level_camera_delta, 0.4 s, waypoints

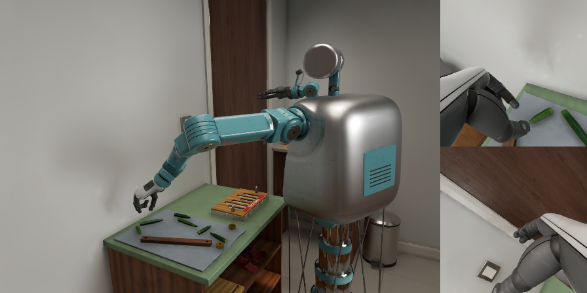R 208 108 1525, -98 3 -17, -16 23 96, 96, tips 15 -12 123, 21 106 124, 4 106 125. L -308 498 1106, -15 94 31, 90 0 43, 14, tips 15 -26 124, 16 -67 126, 6 -44 74. Base. Camera 615, -1 23 97, 100 4 0

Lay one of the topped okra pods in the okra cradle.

R500500500 L457562526500500500501t501501500i500500500m500500500 B500500500
